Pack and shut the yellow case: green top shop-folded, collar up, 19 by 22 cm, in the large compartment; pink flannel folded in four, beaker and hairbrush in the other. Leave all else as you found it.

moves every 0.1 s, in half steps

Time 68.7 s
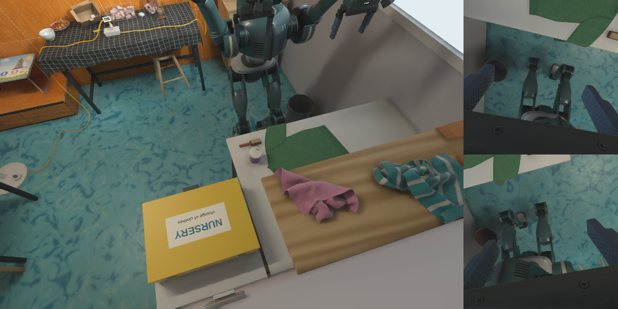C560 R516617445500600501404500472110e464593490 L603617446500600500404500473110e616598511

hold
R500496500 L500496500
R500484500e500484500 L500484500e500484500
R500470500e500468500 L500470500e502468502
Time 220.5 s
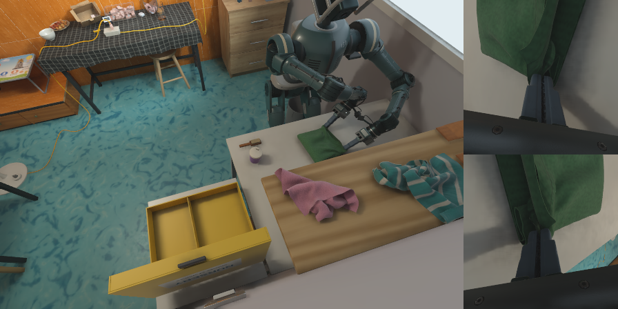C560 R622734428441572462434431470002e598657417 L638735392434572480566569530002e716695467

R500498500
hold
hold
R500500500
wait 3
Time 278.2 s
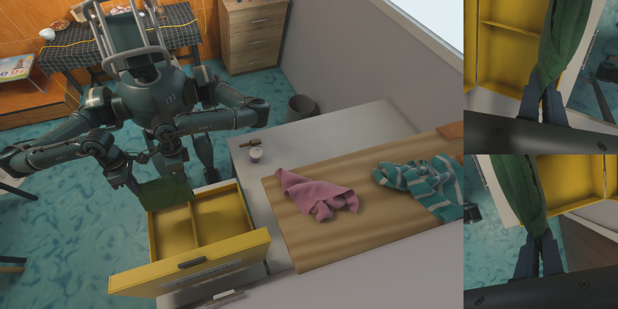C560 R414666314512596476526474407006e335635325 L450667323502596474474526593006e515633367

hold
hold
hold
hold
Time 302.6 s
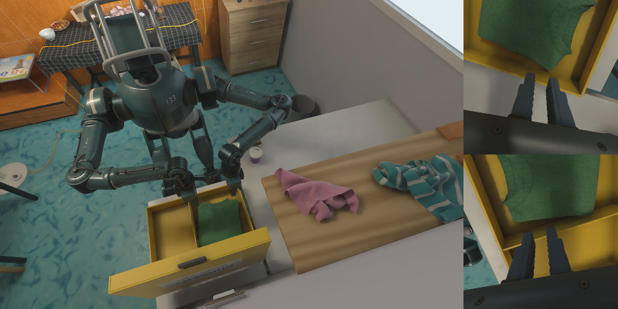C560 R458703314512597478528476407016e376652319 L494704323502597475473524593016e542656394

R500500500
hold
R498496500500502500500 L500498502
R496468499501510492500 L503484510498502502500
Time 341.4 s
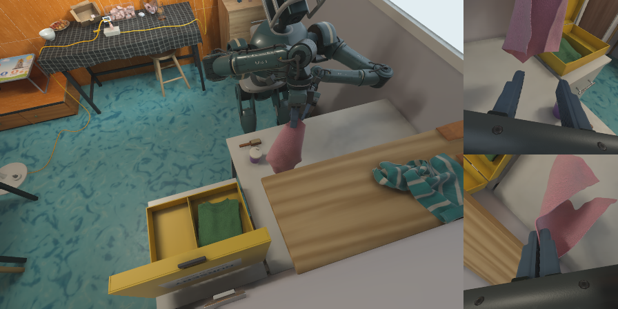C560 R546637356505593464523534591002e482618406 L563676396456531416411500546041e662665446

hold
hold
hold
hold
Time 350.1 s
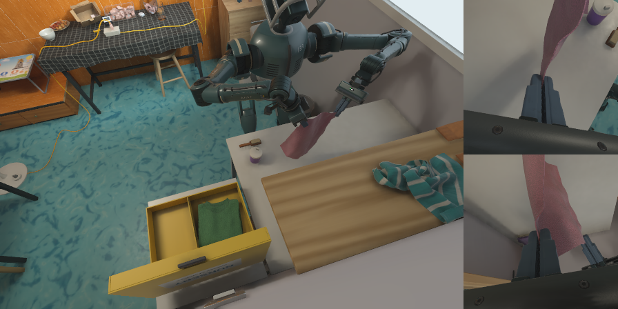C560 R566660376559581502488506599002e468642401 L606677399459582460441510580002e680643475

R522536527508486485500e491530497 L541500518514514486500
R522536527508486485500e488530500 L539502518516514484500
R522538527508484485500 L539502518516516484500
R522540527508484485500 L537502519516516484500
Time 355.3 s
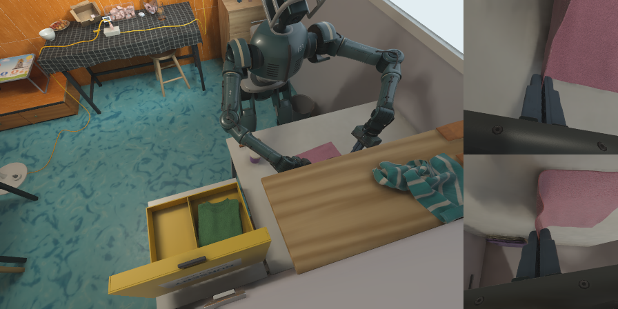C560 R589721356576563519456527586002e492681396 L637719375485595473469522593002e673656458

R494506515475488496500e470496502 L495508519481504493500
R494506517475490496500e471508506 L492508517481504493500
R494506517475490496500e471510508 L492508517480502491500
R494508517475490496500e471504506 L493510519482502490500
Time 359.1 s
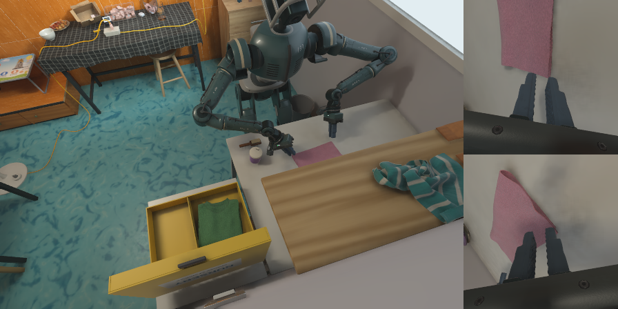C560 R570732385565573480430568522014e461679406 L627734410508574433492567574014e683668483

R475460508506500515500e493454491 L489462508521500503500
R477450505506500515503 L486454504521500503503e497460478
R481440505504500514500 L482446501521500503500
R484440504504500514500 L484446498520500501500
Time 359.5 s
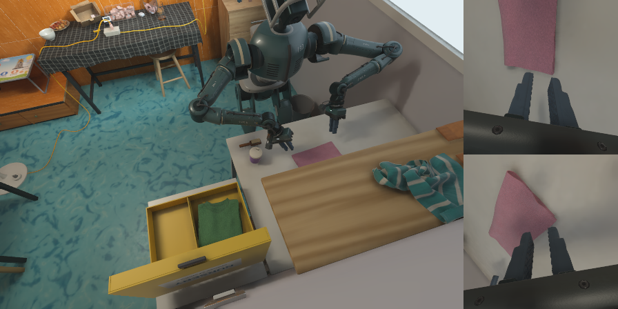C560 R565721387557580482423559524020e459670404 L624723411506584446490555583021e683660479

R490462503 L490466499512500500500
hold
hold
L500500500
R498498500500498502500 L498500500500498502500
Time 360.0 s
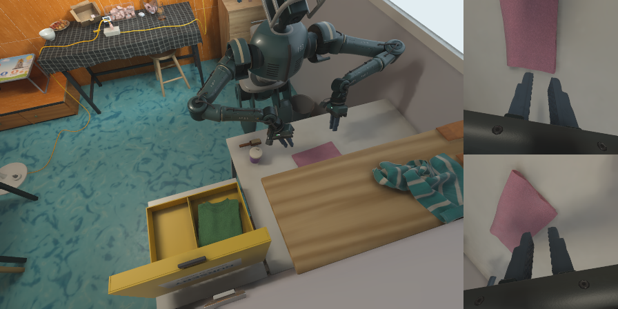C560 R564716387554583483421556525020e459667404 L622719411506586450490550586021e682657477

R488486502497488505500 L493498495503490504500
R479474505493476507503 L488494490505480505500
R475472506491470509500 L486492486505474505500
R475472506491470509504 L486494486503474506503
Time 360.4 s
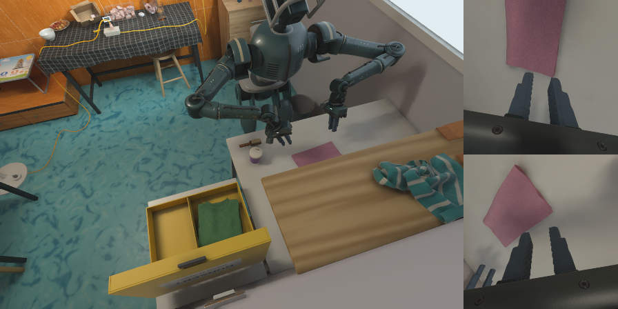C560 R560711388552585488416553509023e457664405 L620718409509588454477547585021e680657471

R475472506491470509500 L484496486503474506500
R473474508491470509500 L484496486505474505500
R473476508491472509500 L484496484505474507500
R475478508491472509500 L484498484503474508500
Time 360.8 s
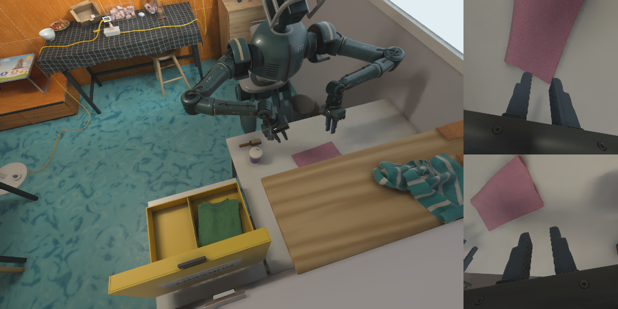C560 R554706390548588493413547486024e453660407 L616717406514590459458543580024e676657462

R475478506491470509500 L482498485503474506500
R475482508491470509504 L481498483503474506503e474496463
R475484508491470509500 L481500483505474507500e477494467
R475484508491470509504 L481500483505474507500
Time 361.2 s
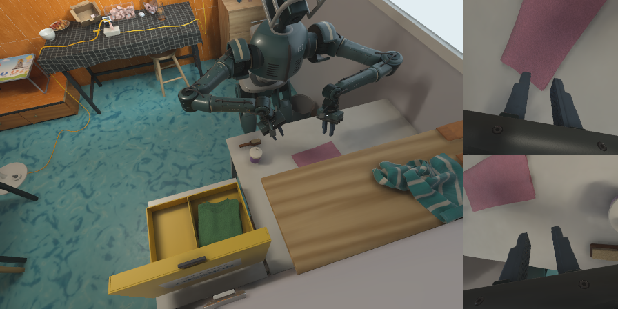C560 R548701391543590497416539463028e451657409 L612717402517592464440538571027e670656454

R475488508491472509500 L481500483503476506500
R475494508491472509500 L481500483503476506500
R475494508491470509500 L479498483503474508500
R475496508492470511503 L479500481503474506503
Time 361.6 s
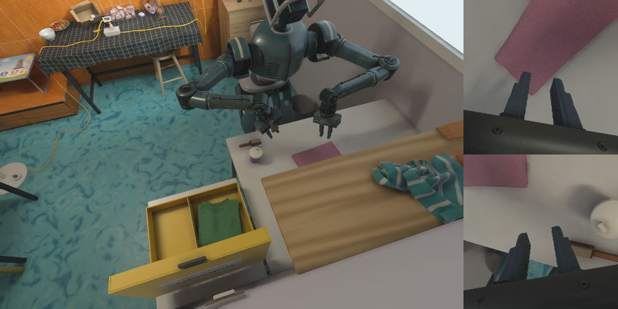C560 R542699393537593500424530442028e449656410 L608717398519594471426533558027e665657448

R475498508491472509500 L477500481505472507500
R475500508491472509500 L477502479505470507500
R473502508491472509500 L476504477503468508500
R473504508491472509500 L474506476503468508500
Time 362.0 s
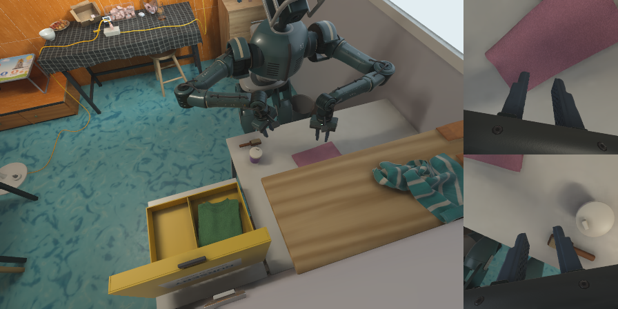C560 R537699395530595500437520425031e447655412 L602717393519596479413527541030e658659442

R473504508491472509500 L472506476505470507500
R473504508491472509503 L472508474505470509503
R473506508493472509500 L472510472503468508500e466504477
R473506510493472509500e488494512 L472512474503468508500
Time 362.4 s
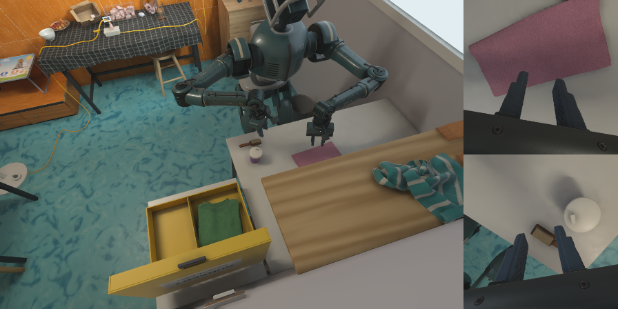C560 R530700397523597500454511412034e445656414 L596719388518598487404520519033e650661436

R473506510491472509500e488490512 L472512474505470507500
R475504510491472509503 L472514474503470510500
R475508508491472509500 L472518474503468508500
R477506507491474509500 L474516476505468507503
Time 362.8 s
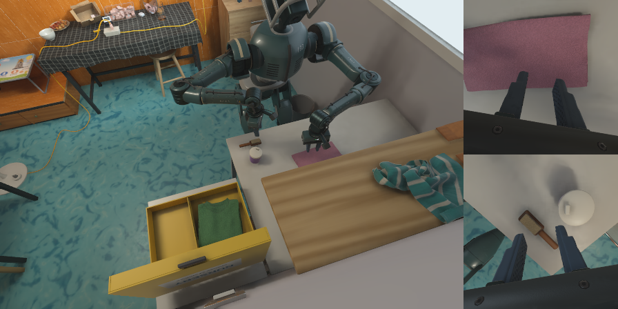C560 R525702399517599498474502404037e442655417 L590722382514599494401514496033e642664431

R477506507491472509500 L474516478505470507500
R479506507491472509500 L477518479503470510500
R481506507493472509500 L479520481503468510500
R482504505493472509503 L482520485503470508500
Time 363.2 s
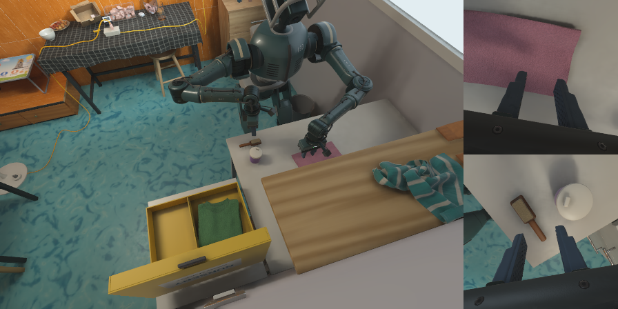C560 R520703400510599494495494400037e441656418 L585726377508600501404508472036e634667429

R484504504493476507500 L482524487501482504500
R487502506493478507500 L484528488
R487502506493480507500 L486536490
R488502504493480507500 L488542490
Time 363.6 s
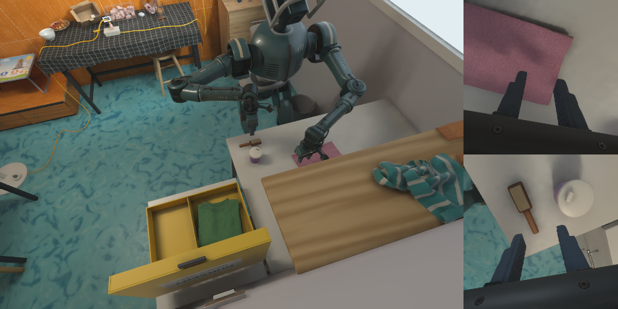C560 R517704401506599490513489401040e439656420 L581733375506600502407507464036e629671428

R490502503495480507500 L489544492
R490502503495480505500 L491544493
R494502501496488503500 L493528497
R498500500
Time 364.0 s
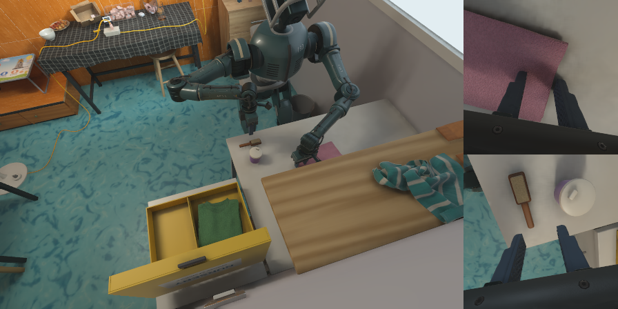C560 R515704402504599487527486405040e438656421 L579741374507600503407507465036e625676428

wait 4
L500502500
L500506500
hold
hold
L500506500502500500465
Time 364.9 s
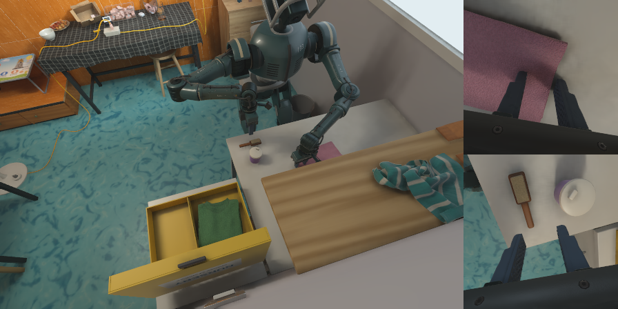C560 R515704402504599487527486405040e438656421 L579741373506600502407507465035e625676428

hold
hold
L504504501
hold
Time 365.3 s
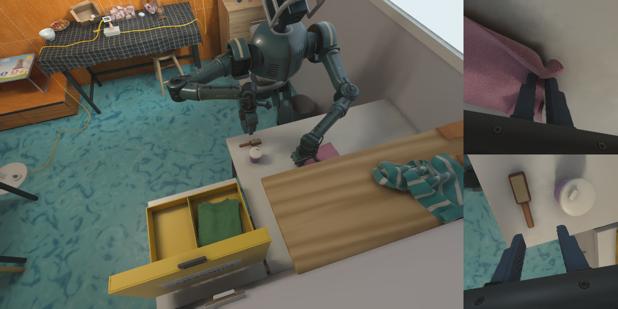C560 R515704402504599487527486405040e438656421 L579741373506600503407507465009e625676428

hold
hold
hold
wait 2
L500492500500500498500
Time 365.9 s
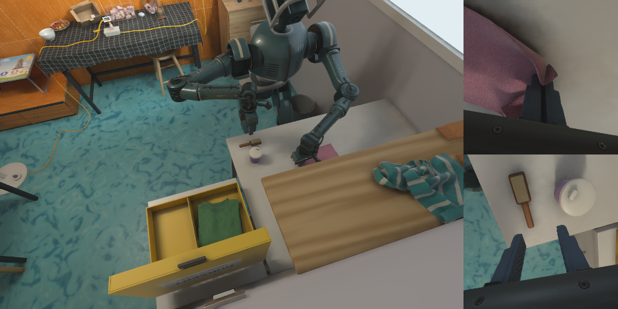C560 R515704402504599487527486405040e438656421 L579741373506600503407507465003e625676428

L500478500501500496500
L500470500503500493500
L500468502503502493500
L502468502501502494500
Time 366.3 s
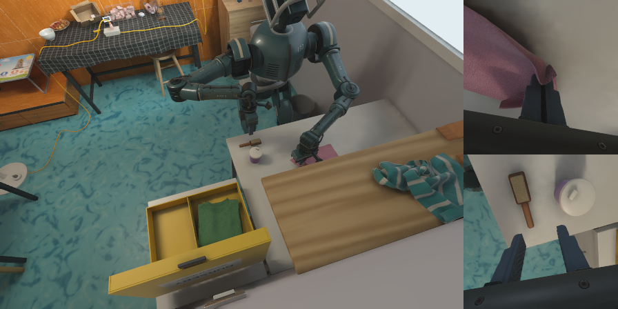C560 R515704402504599487527486405040e438656421 L579736373511599504407511465003e624673427

L502470502501500496500
L500482500
L500494500502500498500
hold
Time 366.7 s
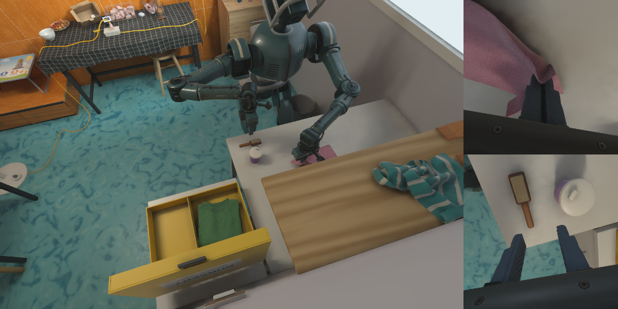C560 R515704402504599487527486405040e438656421 L579732374513599505407514465003e623671426

hold
hold
L513476504499500504500e527484504
L524452509497500509500e550474509
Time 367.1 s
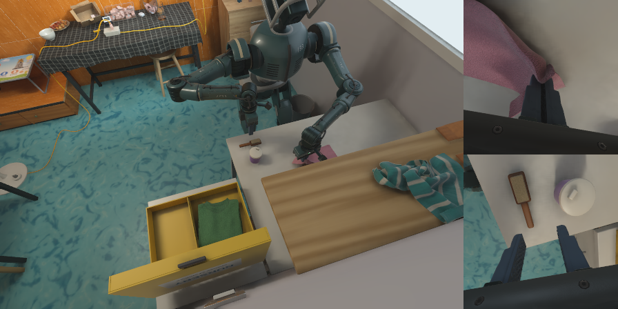C560 R515704402504599487527486405040e438656421 L581728374511599504407512465003e625669426

L530448512497500509500e554476512
L530460512497500509500e551486515
L530470514498500510500e553492518
L532478513496500513500e556496522
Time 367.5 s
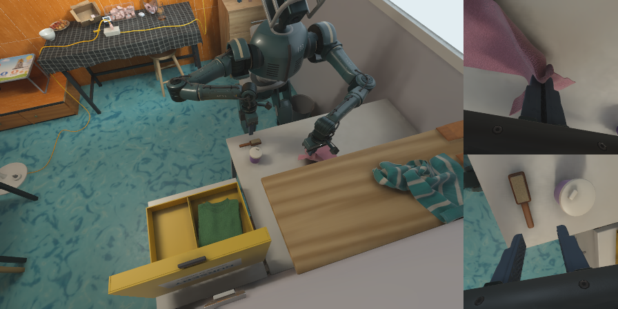C560 R515704402504599487527486405040e438656421 L588719377503600501407504465003e637665430

L534484513496500515500
L536486513496500515500
L536492513494500513500
L534494513494502515500
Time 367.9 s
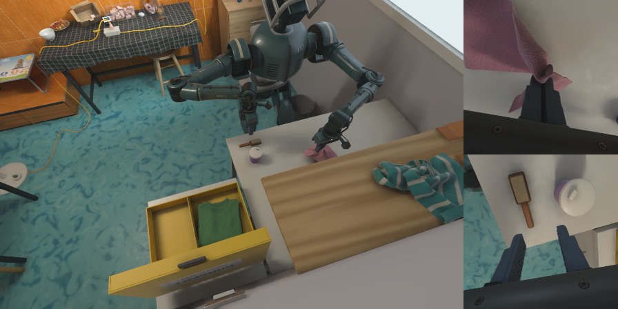C560 R515704402504599487527486405040e438656421 L596717380493600497407492465003e650666436

L535500515494502515500
L537506515494500517500
L536508513494500517500
L536512513494500517500
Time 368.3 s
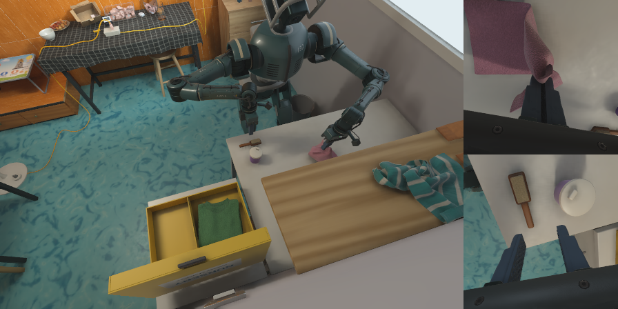C560 R515704402504599487527486405040e438656421 L604718383480598492408479466003e660670445

L534514513494500517500
L532516513494500517500
L530518512494500517500
L528520510494500517500
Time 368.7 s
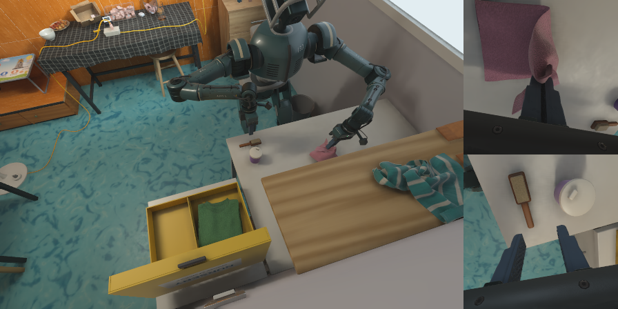C560 R515704402504599487527486405040e438656421 L611722385467594488412465467003e668674455

L526522510494500517500
L524522509492500515500e522512537
L513514504496500511500
L504504501
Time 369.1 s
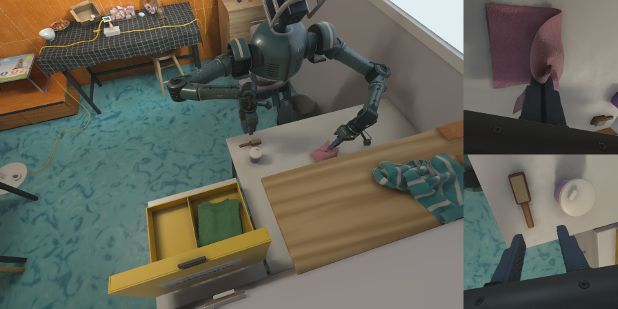C560 R515704402504599487527486405040e438656421 L615725387459590485416456468003e673677462

L500500500
hold
hold
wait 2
L510512502497494507500
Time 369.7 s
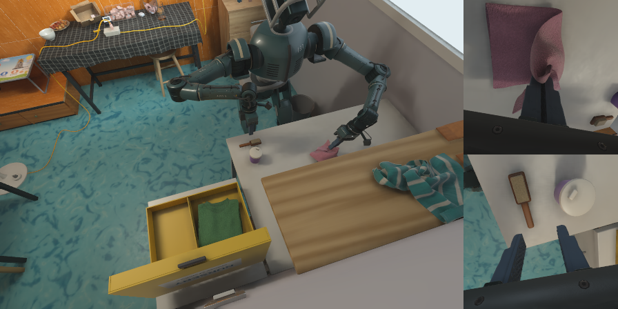C560 R515704402504599487527486405040e438656421 L615725387459590485416456468003e673677462

L521524503494490513500
L525530504494490515500
L521528503494488515500
L516528502494490513500
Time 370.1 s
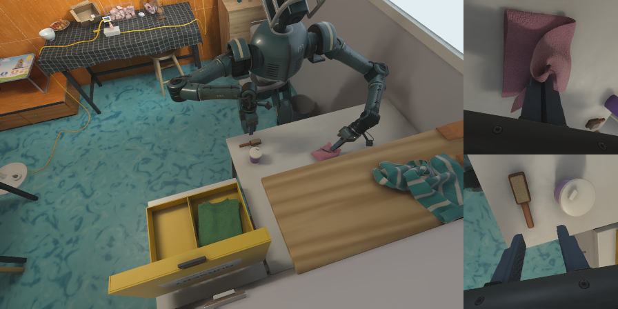C560 R515704402504599487527486405040e438656421 L620731388451584477424446464003e676681470

L516530502494492511500
L512526500496494511500
L508520501495494509510
L506512501497496505500
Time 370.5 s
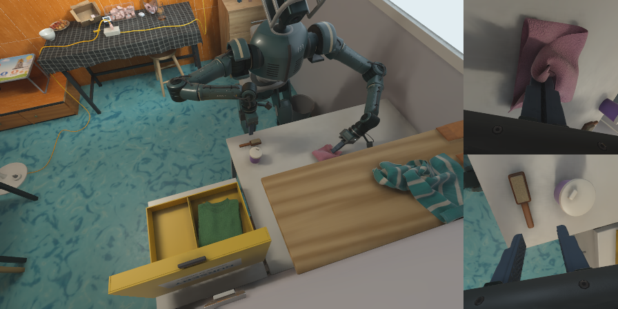C560 R515704402504599487527486405040e438656421 L623737388446579471430439462007e677684474

hold
L500500500500500500497
hold
L500500500500500500503
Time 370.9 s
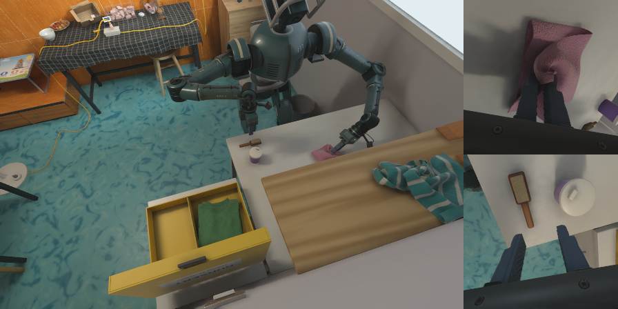C560 R515704402504599487527486405040e438656421 L623737388446579471431438462009e677684475

hold
hold
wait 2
L509500505
L520500511
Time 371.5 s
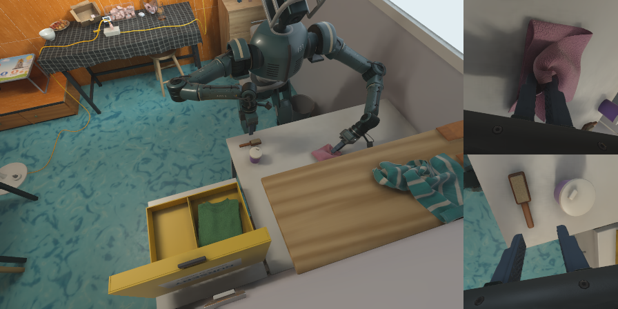C560 R515704402504599487527486405040e438656421 L624737388446579471431438462012e677684476

L524498515
L526498514
L528498514
L530496514
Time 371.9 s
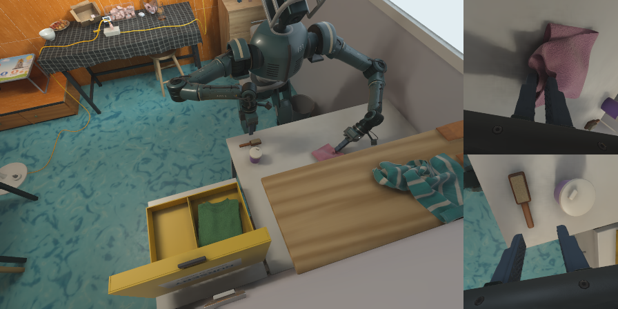C560 R515704402504599487527486405040e438656421 L630737392446579471431438462012e679683480

L524494515
L518490513502500500504
L507482509505500491500
L501472508510500482508
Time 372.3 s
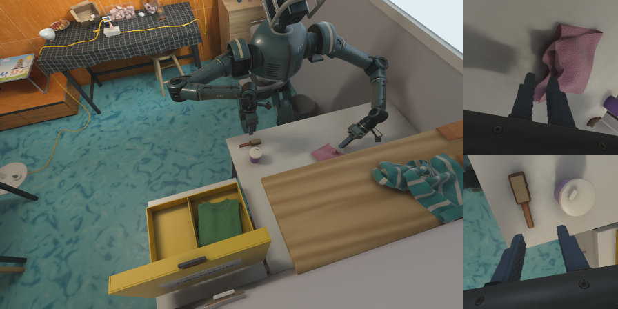C560 R515704402504599487527486405040e438656421 L634734394448581472429441461016e680681482

L495458509511500478500
L493446509511500478505e503464477
L489436508513500478500
L487432506511500480500
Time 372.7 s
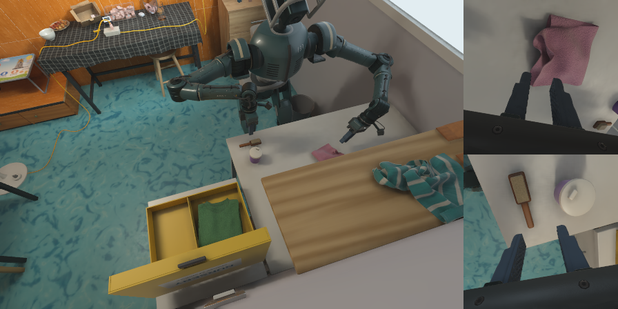C560 R515704402504599487527486405040e438656421 L632723396462590479421457457025e681674478

L490456503506500489500
hold
hold
hold
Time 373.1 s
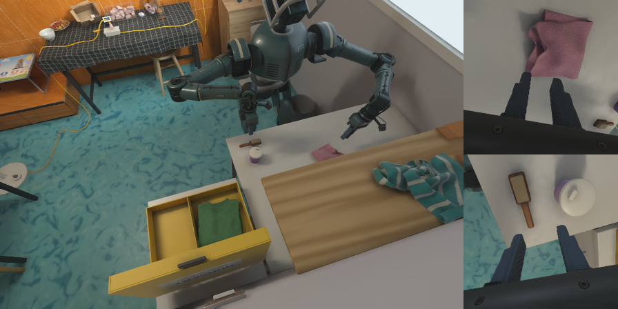C560 R515704402504599487527486405040e438656421 L631717397467593482419463456025e680672475

R501520504502500502497 L470504474506496489504
R501538508507500503500 L444508450513492478507
R499548508509500503500 L437514445516492473500
R499546508506500501500 L445518454516490473504
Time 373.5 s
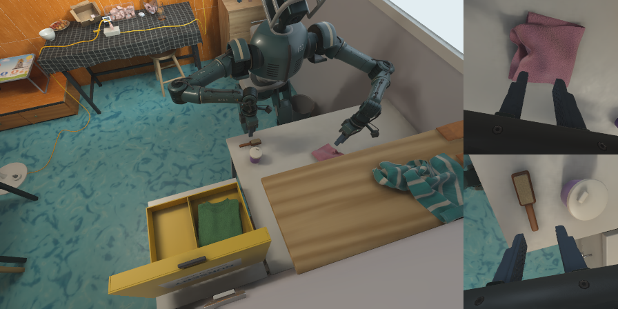C560 R515711403502600491527490404037e439658420 L621719388480597489417477450032e672672459

R499546508506500501500e502508498 L452520463514490474500
R499548506506500501500 L457524468515492476500
R499550504506500501500 L462534475513494480500
R499552504507500503496 L467540481510498484500
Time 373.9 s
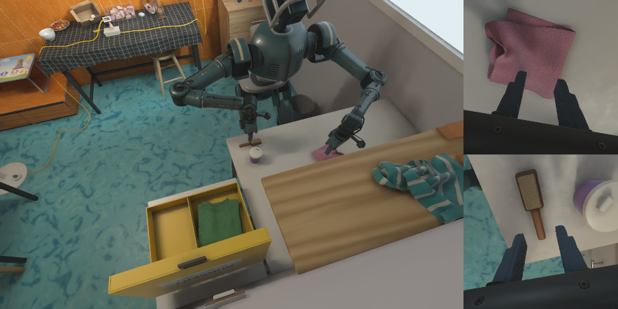C560 R515722404501600495527495404037e440661419 L612725381499600500418499443036e657671442

R499550504507498503500 L474544486510500484500
R501546504506498501500 L482544490508500487500e455506470
R500540502504500499500 L491540495505500491500
R500534500 L498534498
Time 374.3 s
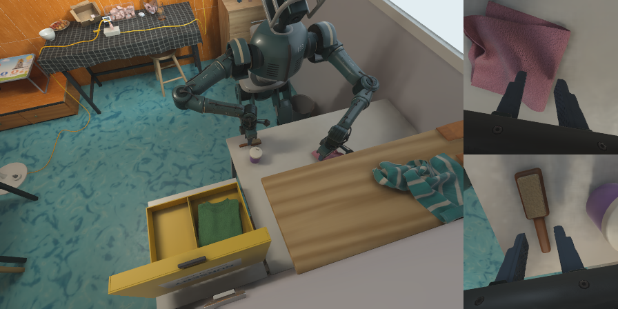C560 R515732405500600500527500404033e441665418 L607734379509599506418511443036e648673436

R500530500 L500532500
R498528500 L500528500
R500524500 L500522500
R500518500 L498518500
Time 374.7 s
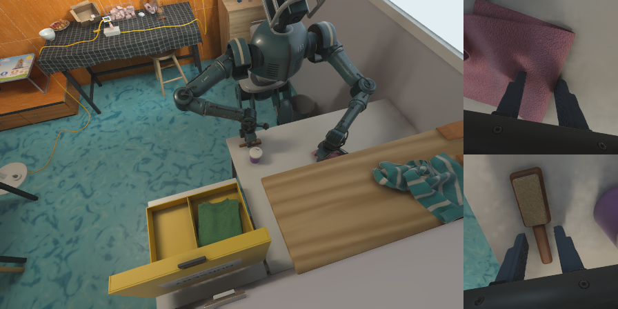C560 R515738405500600500527500404033e442667418 L607741379509599506418511443036e647677436

L500512500
R500502500 L500506500500500500503
hold
hold
